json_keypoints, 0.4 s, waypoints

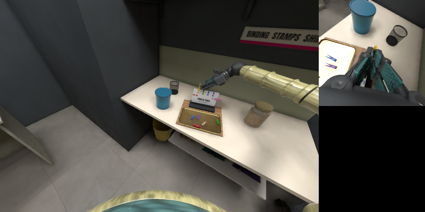R 903 -267 198, 21 70 -69, 96 -28 0, 7. Camera 136 6 623, 77 6 -64, 8 -100 0
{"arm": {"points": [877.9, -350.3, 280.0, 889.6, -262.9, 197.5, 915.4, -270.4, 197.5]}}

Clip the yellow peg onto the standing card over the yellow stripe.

{"arm": {"points": [877.7, -350.0, 260.0, 878.5, -259.5, 177.6, 924.7, -273.1, 177.2]}}
